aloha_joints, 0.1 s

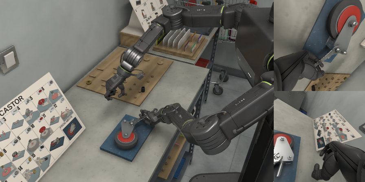R joints 82 30 -101 81 61 -42 40, 625 -82 141, 0 0 -100, 90 43 0, 15, tips 14 20 91, 14 59 91, 5 36 62, -9 34 56, -18 33 50. L joints 63 23 -110 95 -2 -32 -100, 508 -68 67, 66 -75 0, 0 0 100, 6, tips 12 -32 104, 20 -52 105, 5 -49 105, -8 -34 54, -18 -32 49. Torso joints 839. Base. Camera 580 904 938, -4 -79 -61, -100 5 0
[1.098, 0.407, -1.926, 1.663, -0.035, -0.559, -1.742, 0.07, 0.012, -0.032, 0.104, 0.020, -0.052, 0.105, 0.005, -0.049, 0.105, -0.008, -0.034, 0.054, -0.018, -0.032, 0.049, 1.427, 0.522, -1.769, 1.413, 1.063, -0.737, 0.705, 0.19, 0.014, 0.020, 0.091, 0.014, 0.059, 0.091, 0.005, 0.036, 0.062, -0.009, 0.034, 0.056, -0.018, 0.033, 0.050, 0.839, 0.000, 0.000, 0.000]

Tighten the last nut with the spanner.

[1.098, 0.407, -1.926, 1.663, -0.035, -0.560, -1.743, 0.00, 0.012, -0.036, 0.104, 0.020, -0.051, 0.105, 0.005, -0.044, 0.105, -0.008, -0.034, 0.056, -0.017, -0.032, 0.051, 1.427, 0.522, -1.769, 1.413, 1.063, -0.737, 0.705, 0.19, 0.013, 0.020, 0.090, 0.014, 0.059, 0.092, 0.005, 0.036, 0.062, -0.009, 0.034, 0.055, -0.018, 0.033, 0.050, 0.840, 0.000, 0.000, 0.000]
